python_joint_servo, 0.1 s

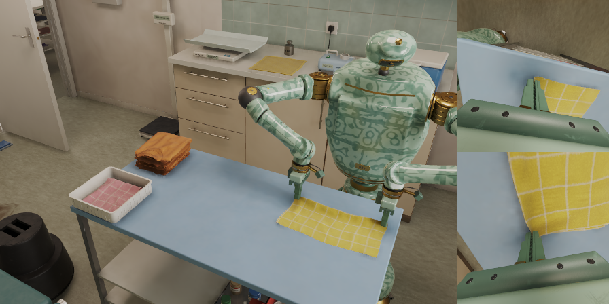R joints 103 44 -122 124 -130 75 -27, 395 -187 26, 7 1 -100, 100 0 7, 2. L joints 86 40 -101 122 -142 94 148, 393 142 24, 8 0 -100, 100 1 8, 2. Torso joints 301. Base. Camera 1611 196 1001, -74 -42 -52, -49 87 -2
right.servo_j([1.799, 0.765, -2.123, 2.161, -2.262, 1.308, -0.467])
right.gripper.move(0.002)
left.servo_j([1.494, 0.695, -1.767, 2.124, -2.473, 1.636, 2.584])
left.gripper.move(0.002)
torso.move(0.301)
base.move(0.000, 0.000, 0.000)

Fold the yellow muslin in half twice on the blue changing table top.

right.servo_j([1.788, 0.766, -2.131, 2.178, -2.281, 1.313, -0.448])
right.gripper.move(0.001)
left.servo_j([1.481, 0.699, -1.776, 2.145, -2.491, 1.639, 2.603])
